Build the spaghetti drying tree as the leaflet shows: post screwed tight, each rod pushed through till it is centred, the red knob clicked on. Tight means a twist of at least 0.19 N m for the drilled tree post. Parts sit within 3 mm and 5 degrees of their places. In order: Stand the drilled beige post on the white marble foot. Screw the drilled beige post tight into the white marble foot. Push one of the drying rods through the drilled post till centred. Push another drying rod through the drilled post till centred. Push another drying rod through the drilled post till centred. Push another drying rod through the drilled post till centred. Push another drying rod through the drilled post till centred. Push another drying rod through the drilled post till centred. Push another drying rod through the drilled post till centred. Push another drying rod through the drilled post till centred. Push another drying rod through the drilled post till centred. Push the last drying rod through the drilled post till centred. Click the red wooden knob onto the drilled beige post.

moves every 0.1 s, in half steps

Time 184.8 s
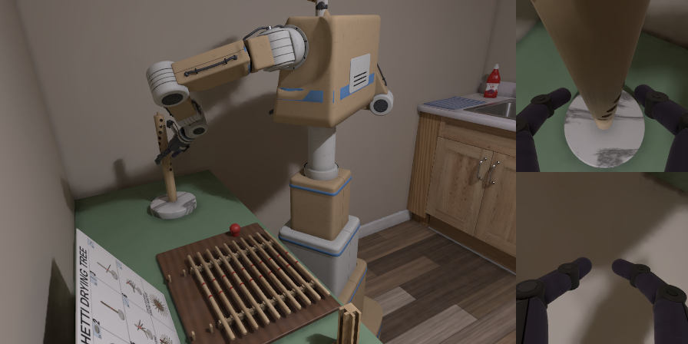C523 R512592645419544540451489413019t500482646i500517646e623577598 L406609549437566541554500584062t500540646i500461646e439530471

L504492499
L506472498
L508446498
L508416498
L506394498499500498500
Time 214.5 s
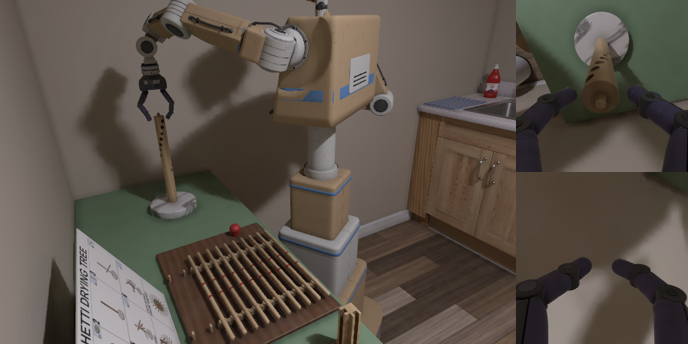C523 R512592645419544540451489413019t500482646i500517646e623577598 L405568550500600500406500466049t500533646i500468646e445490513

L503498497500390500500e501500504
L503498497500392500500
L505498496500392500500e501500504
L503498497500392500500e503496501
L503496497500394500500
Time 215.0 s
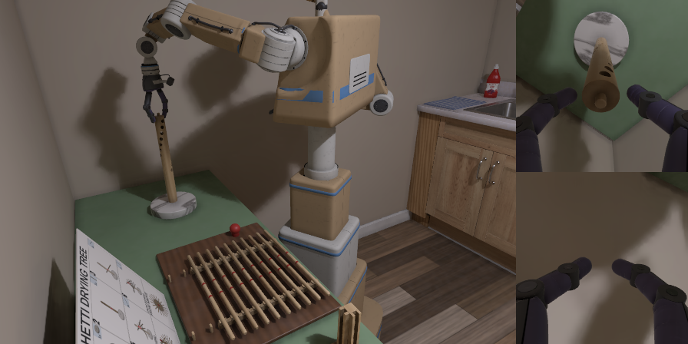C523 R512592645419544540451489413019t500482646i500517646e623577598 L405568550500600500477500403049t500533646i500468646e445490513

L504496499500394500500e500508506
L503498497500392500500e501500504
L501498497500390500500
L503498497500394500500e501502504
L504498499500400500500e503496501
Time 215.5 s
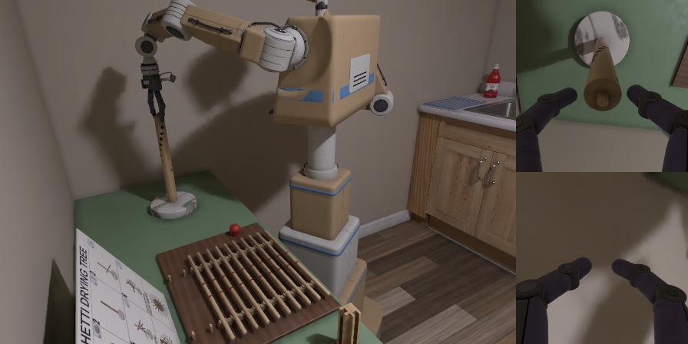C523 R512592645419544540451489413019t500482646i500517646e623577598 L405568550500600500567500426049t500533646i500468646e445490514

L504496499501436502500
L504496499501474502500
L503498497500496500500
hold
hold
